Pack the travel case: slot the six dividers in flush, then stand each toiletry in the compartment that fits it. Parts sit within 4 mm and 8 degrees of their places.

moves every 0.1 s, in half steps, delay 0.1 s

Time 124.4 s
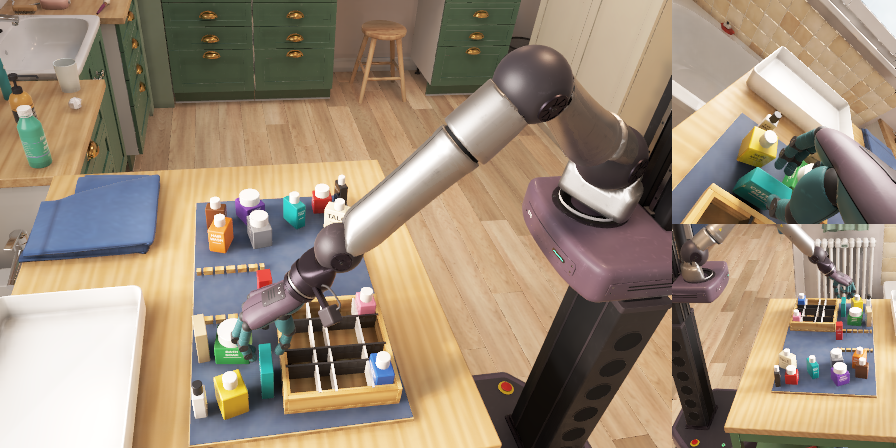C539 R483692401499600500402499482029t515524624i524569625m506569625r490541566l479539560e569576420

R502522502t500505500i500496500m500495500
hold
R502506502m500495500
Rt500504500i500496500m500495500
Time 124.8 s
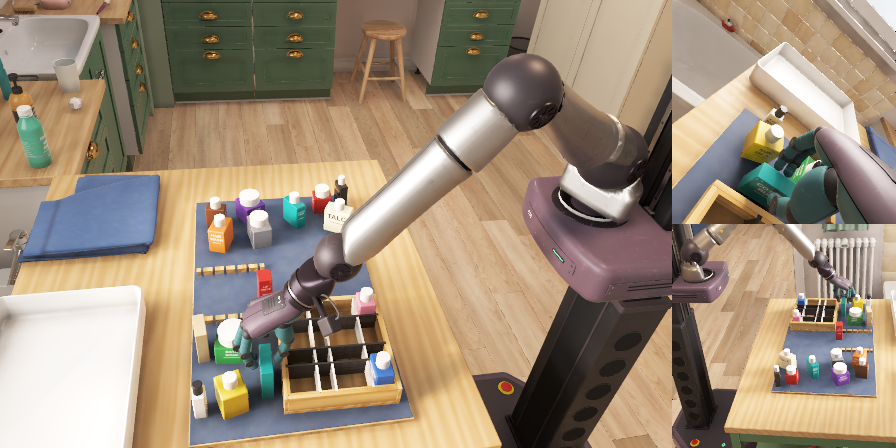C539 R483697401499600500402499482021t515528624i524565625m506565625r490541566l479539560e567578420

Rt500504500m500495500
Rt500499500i500496500m500499500
Rt500501499i499500500m500499499
Rt501509497i499498499m500496498r500500498l500500499
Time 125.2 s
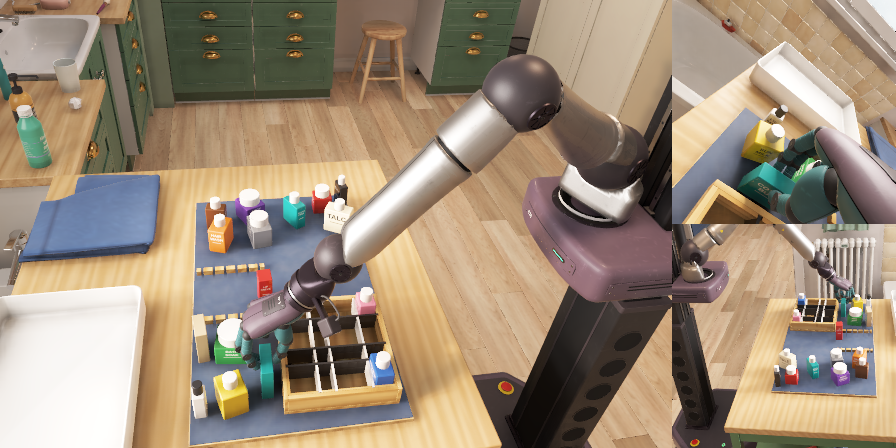C539 R483697401498600500402498482019t515528625i524562625m506563626r490541566l479539560e567578420

Rt502517495i499495498m499493497r500500497l501500497
R502496502t502520494i499492497m499491496
R502488502t501518495r500500497l501501497
R502476502t501517495r500500497l501501497
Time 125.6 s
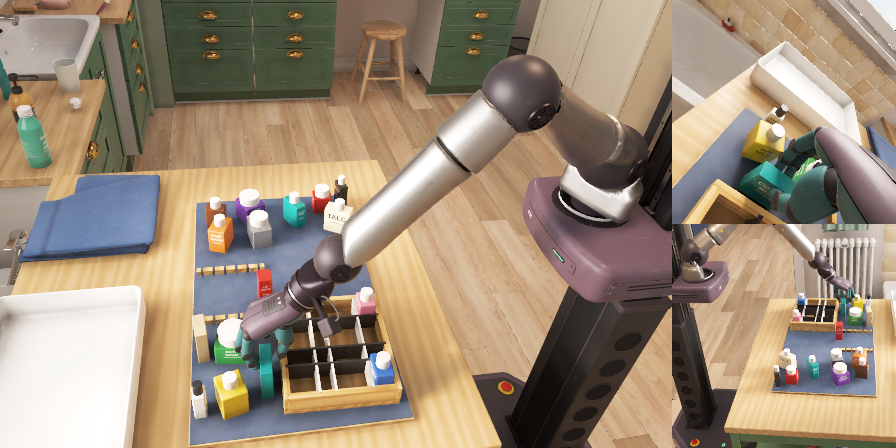C539 R483697401499600500402499482015t515532624i523563625m506562625r490541564l479539557e567578420

R502454502m500491497
R504434503i499492498r500500497l500500498
R510420510l500500498
R520418522
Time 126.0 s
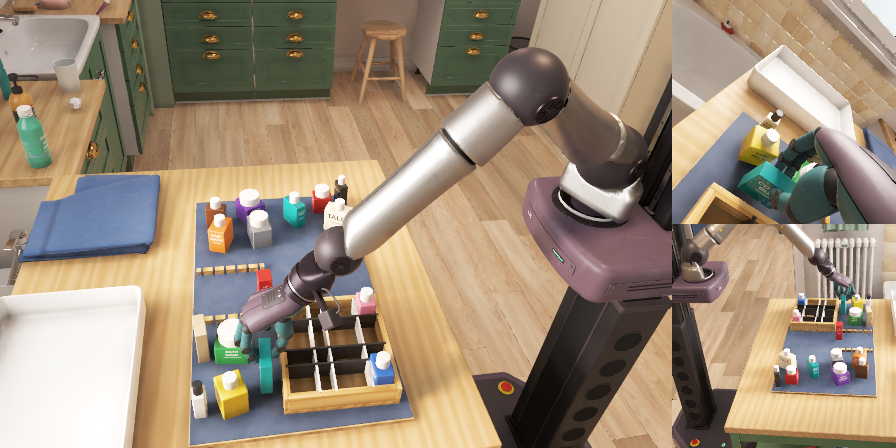C539 R483692401498600500402498482015t515532624i523563625m506562625r490540561l479540555e569575420

R539432538500502500500r500501497l500501498
R560452557
R579472575500504500500
R591488585
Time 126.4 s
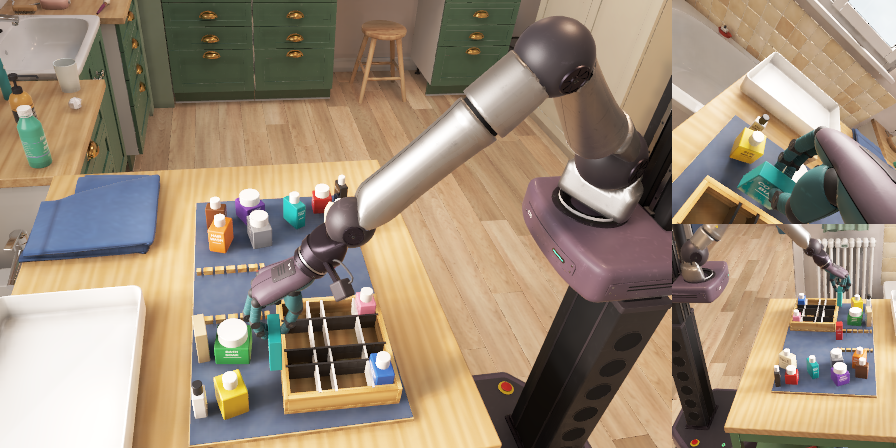C539 R489680407498600500401498483015t515532624i523563625m506562625r490541557l479541552e577563427

R587504585r499501499l500501499
R577516572500502500500
R555522552
R537524532
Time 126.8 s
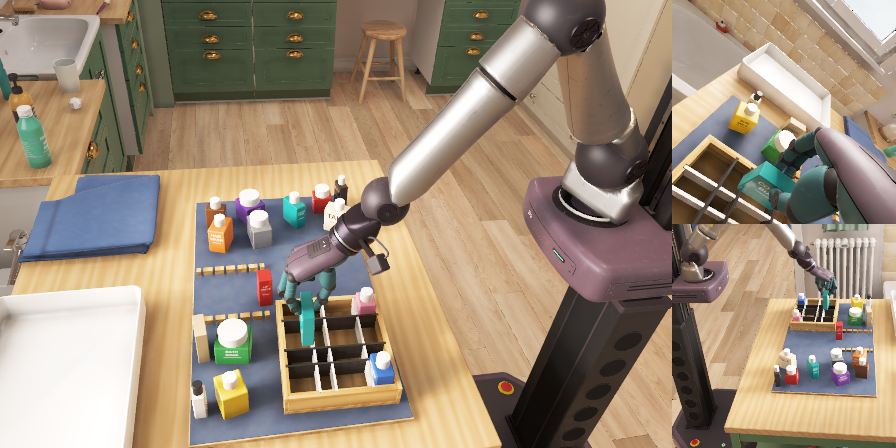C539 R501680419498600500401498484015t515532624i523563625m506562625r490542557l478541551e579557436

R519516516
hold
R505502505
hold
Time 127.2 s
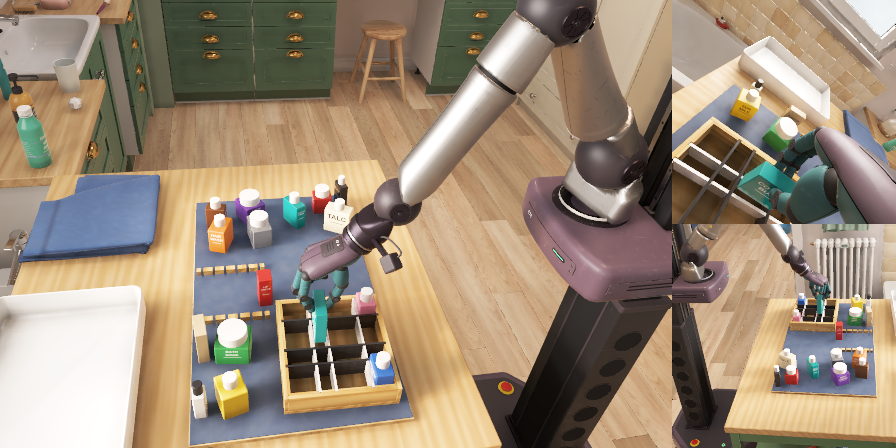C539 R505684422498600500401498485015t515532624i523563625m506562625r490542556l478542551e578557440

Rt500516495r500501499
hold
R502500502
R502504502500498500500
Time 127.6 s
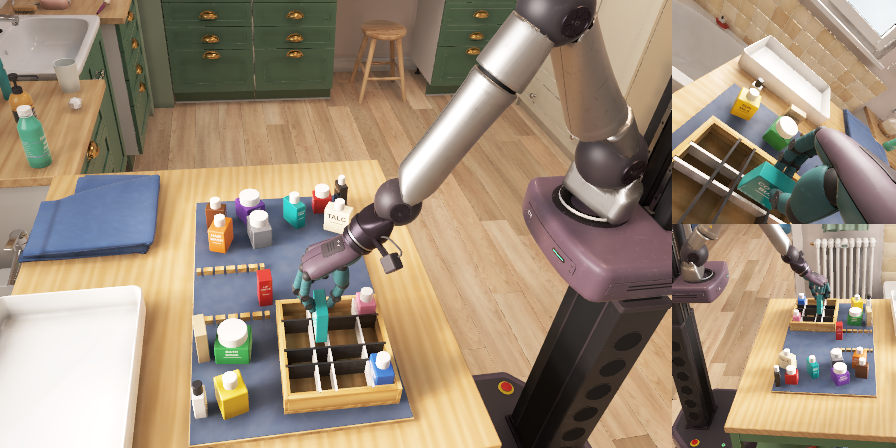C539 R506684423498600500401498485015t515532624i523562625m506562625r490543556l478542551e578557440

R502508502500494500500e486506518
R502512502e484508519
R501512504e483508515
R502514502e484510507
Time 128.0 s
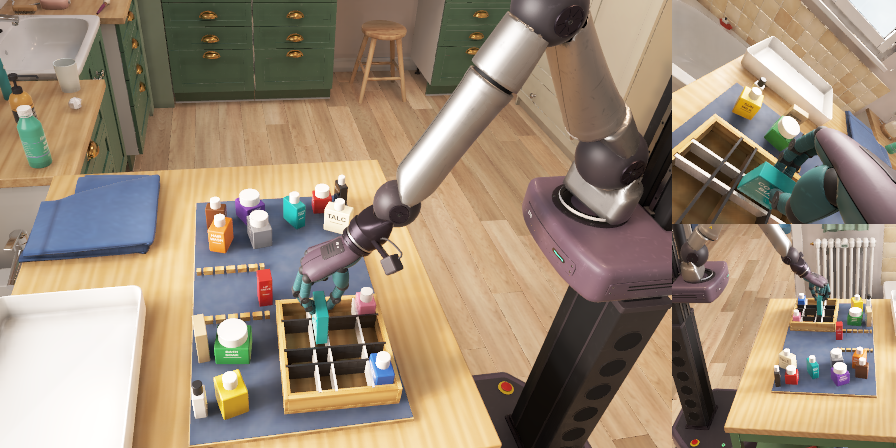C539 R505685423498600500402498482015t515532624i523562625m506562625r490543556l478542551e576558442

R502514502e487510504
R502514502e487510502
R502514502e487510502
R502514502e487510502
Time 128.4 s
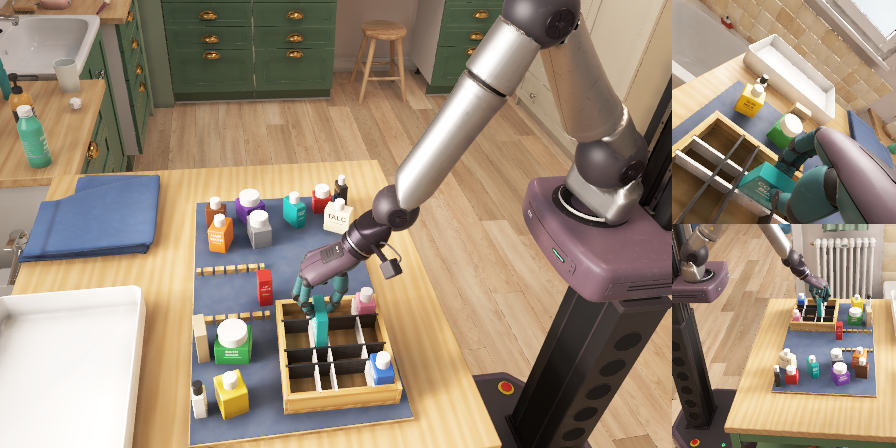C539 R505688423498600500402498482015t515532624i523562625m506562625r490543556l478542551e574559443

R502514502e487510502
R502514502e488510500
R502514502e488510500
R502514502e487512502
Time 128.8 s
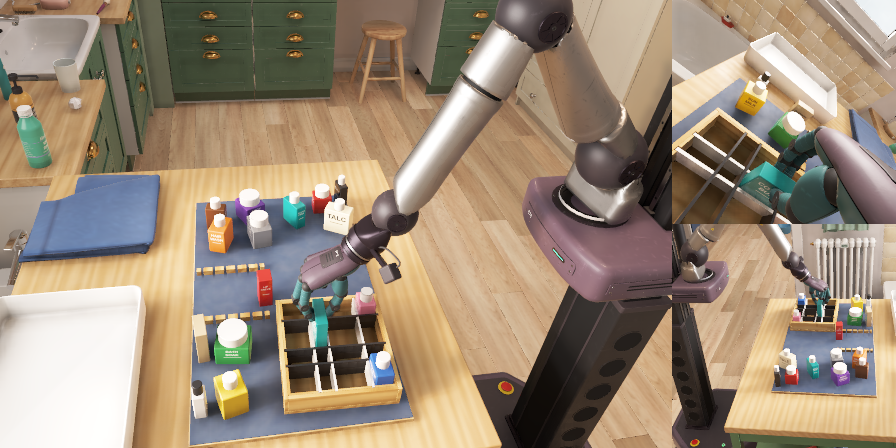C539 R505690423498600500402498482015t515532624i523562625m506562625r490543556l478542551e572560443

R502514502e487512502
R502514502e487512502
R502514500e488512500
R502514500e488512500
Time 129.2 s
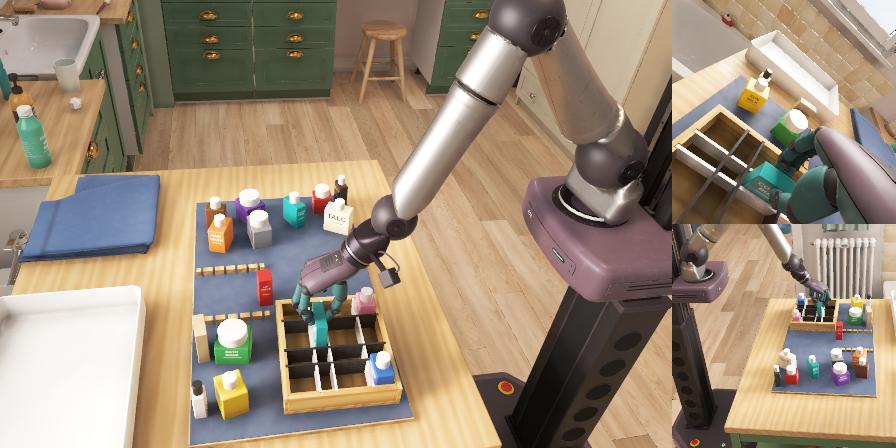C539 R505693423498600500402498482015t515532624i523562625m506562625r490543556l478542551e570562443

R502514500e488512500
R502512502e490510500
R502510502e492508500
Re494506501
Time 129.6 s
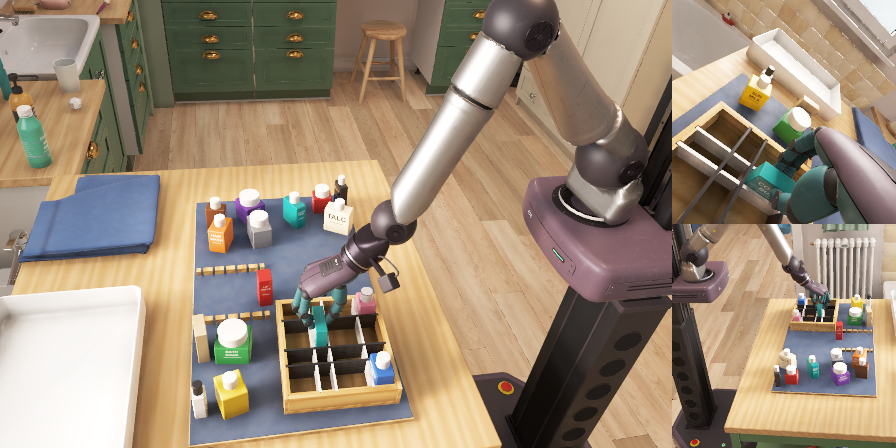C539 R505695423498600500402498482015t515532624i523562625m506562625r490543556l478542551e568564443

Rt500510497i500495498m500494497
Rt500502500i500499500m500498500
Rt500498500i500502500m500502500
Rt500497500i500504500m500504500
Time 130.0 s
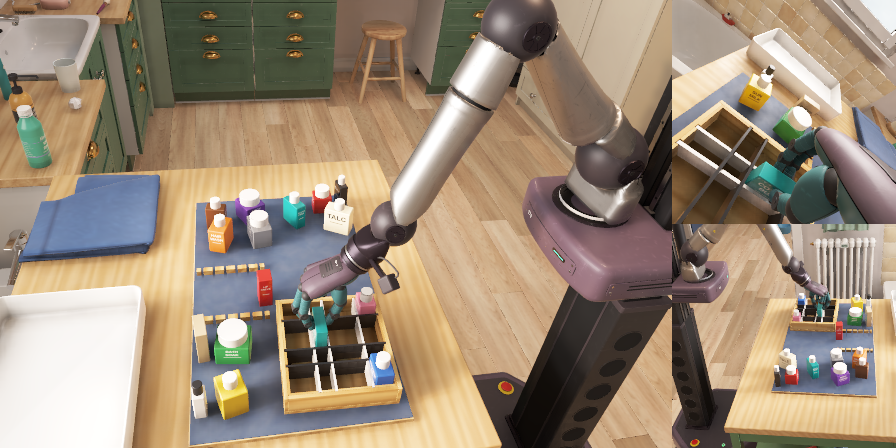C539 R505695423498600500402498482018t515530624i523563625m507563626r490543556l478542551e568564443

Rm500504500
R502498502t500498500
Rm500502500r500499502l500499501
Rr500497503l501497503
Ri500501500r500498506l500498505
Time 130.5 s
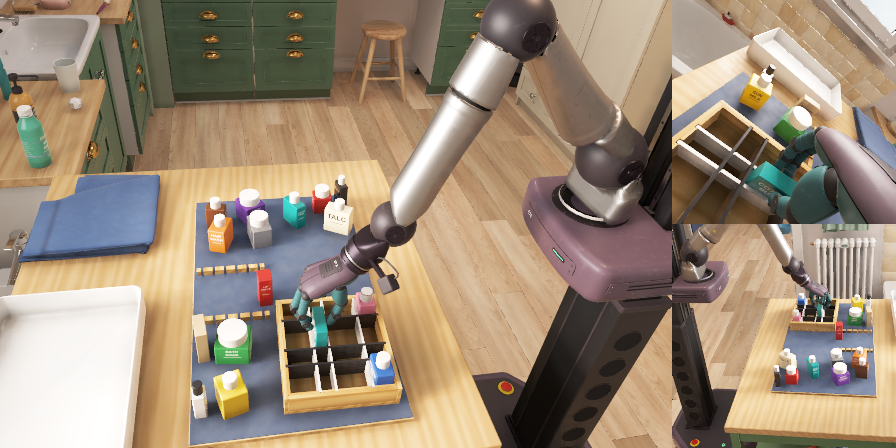C539 R505695423498600500402498482024t514527624i524566625m507567625r490543556l478541551e568564443

R502496502r500499504l500499503
R502486502l500500502
R502472502r500501504l501500502
R498452502
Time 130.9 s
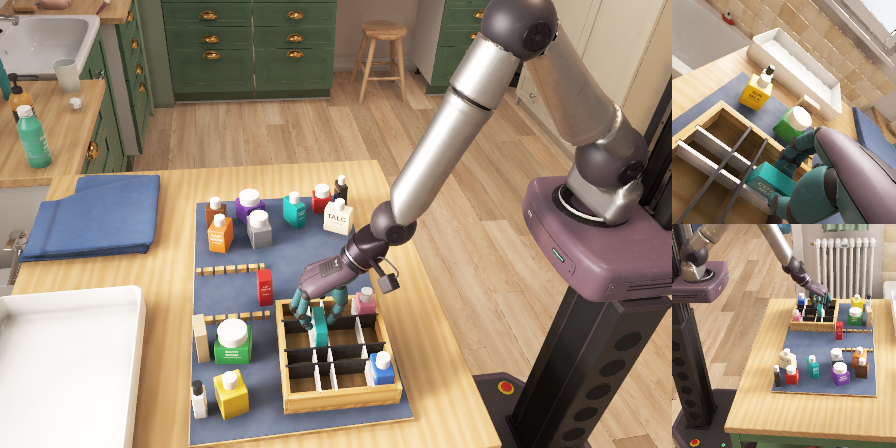C539 R505695423498600500402498482025t514527624i524567625m507567625r490540561l478539555e568564443

R488442500t501499500
R468444498500498500500r500500502l500500502
R439458498500496500500t500498500i500502500m500502500r500499501
R407476496500494500500r500499501l500500502
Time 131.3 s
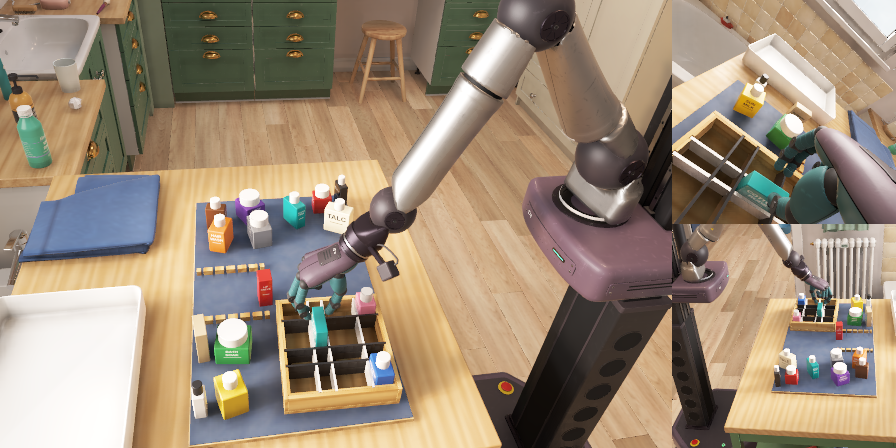C539 R503686422498600500402498482026t515526624i524567625m507567625r490541565l479539558e573559443

R381488495500492500500m500501500
R365494493500490500500
R356496494500490502500
R355498492500490502500
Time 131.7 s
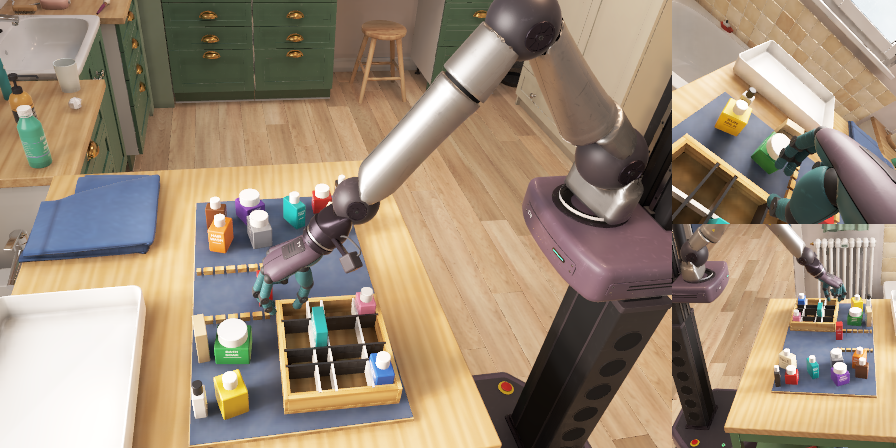C539 R487685421499600500402499478029t515525624i524569625m507569625r490540566l478539559e568564443

R356500494500490502500
R367508494498490502500
R383514495498492502500
R411522497498494502500
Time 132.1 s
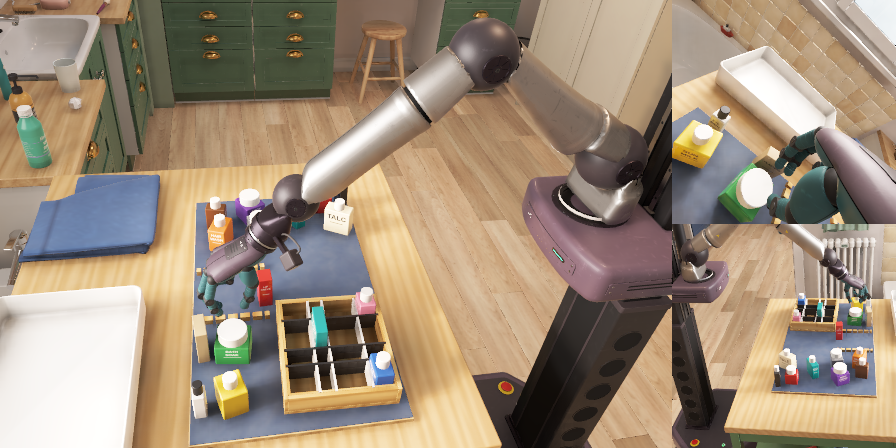C539 R461685420499600500404499472028t515525624i524569625m507569625r490540566l478539559e555581444

R439522498500496502500
hold
hold
hold
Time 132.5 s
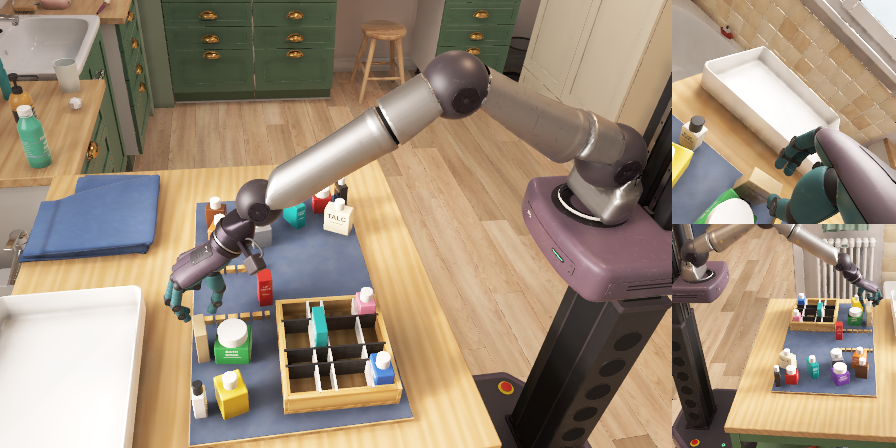C539 R452688419498600500405498470028t515525624i524569625m507569625r490540566l478539559e551588445

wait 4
R502498500
hold
hold
R502498500
hold
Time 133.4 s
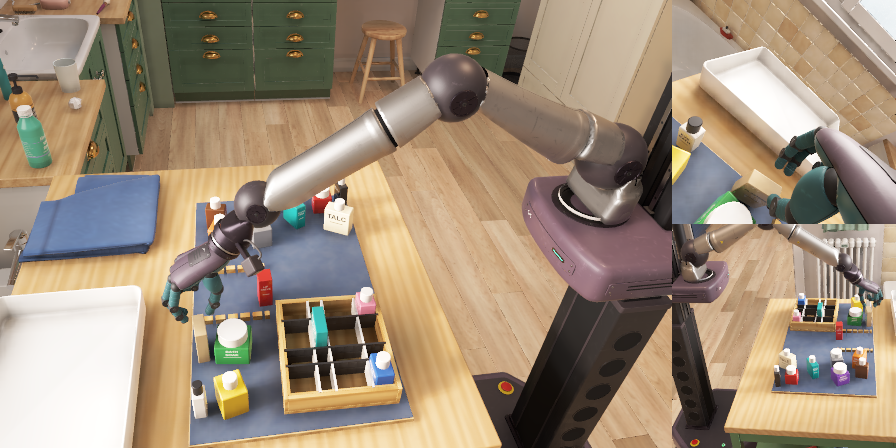C539 R451689419498600500405498470028t515525624i524569625m507569625r490540566l478539559e551589445

hold
R502510500
R502524500
R502536500
R502538502
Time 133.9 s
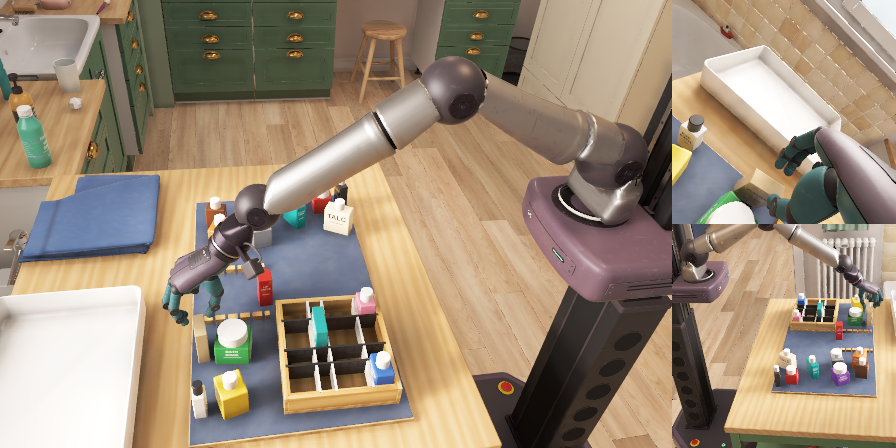C539 R451691418498600500405498470028t515525624i524569625m507569625r490540566l478539559e550590444

R504530503
R504520503t500505500i500496500m500495500
hold
R502506502m500495500
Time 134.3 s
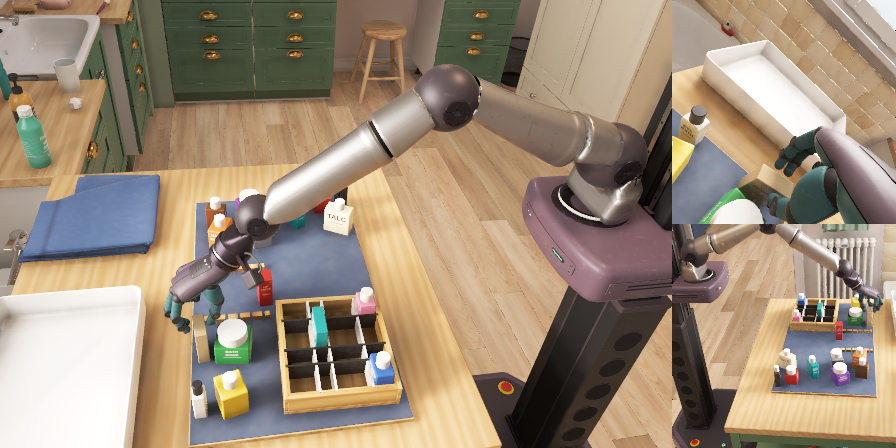C539 R451696419498600500405498470024t515527624i524567625m507567625r490540566l478539559e549593445

Rt500504500i500496500m500495500
Rt500504500m500495500
R502500500t500499500i500496500m499500500
Ri500496500m500501499
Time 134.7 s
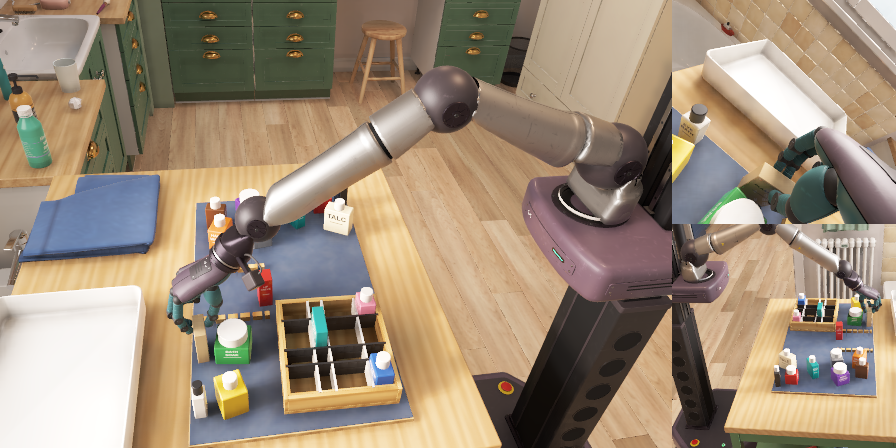C539 R451696419498600500405498470018t515529625i524563625m507562626r490540566l478539559e549594445

Rt500504499i499500500m500497499
Rt501513497i499498499m500493498r500500498l500500499
R504496503t502520494i499495498m499490497r500500497l501500497
R504490503t502520493i499492497m499490496
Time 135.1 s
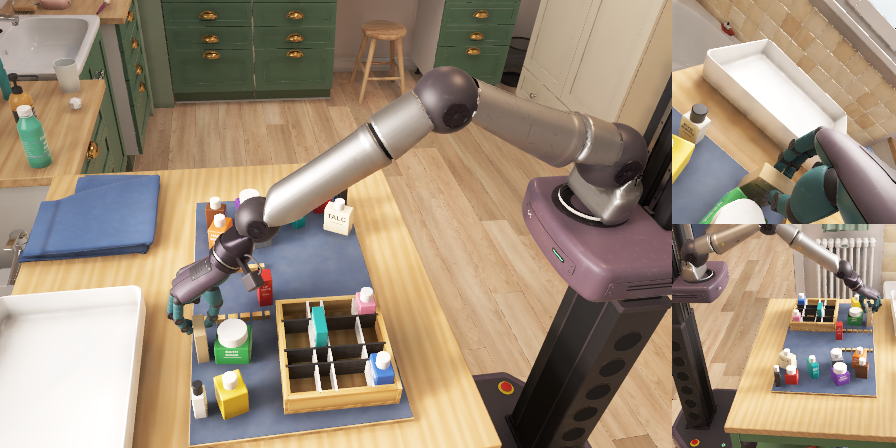C539 R451696418498600500405498470017t515530624i523563625m507562625r490540565l478539559e549594445

R502476502t502519494r500500497
R502454502r500500497l501501498e512476490
R502432500m500489496l501500498
R508410500r500500497l500500498
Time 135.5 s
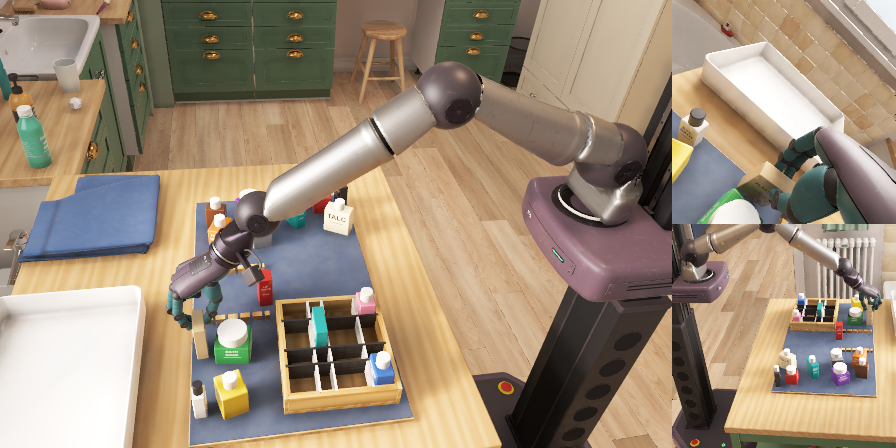C539 R451692419498600500405498470015t515532624i523563625m506562625r490540561l479540556e550592444

R517398497500502498500l500500498
R538404491500504498500
R563422482500506500500t501518494m499490495r500501497l500501498
R591448471500506500500
